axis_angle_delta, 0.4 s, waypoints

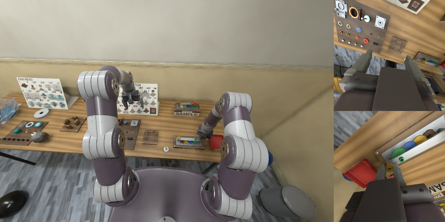R 420 -216 93, 1 0 -100, 33 94 0, 23. L 503 268 306, 0 0 -100, 18 -98 0, 94. Base. Camera 20 7 861, 64 6 -77, 9 -100 0

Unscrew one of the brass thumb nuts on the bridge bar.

right position: 0.0 0.1 -0.1; rotation: 0.01 0.00 -1.00 43.5; gripper: 3.3
left position: 0.0 0.0 0.0
base: 0.0 0.0 0.0
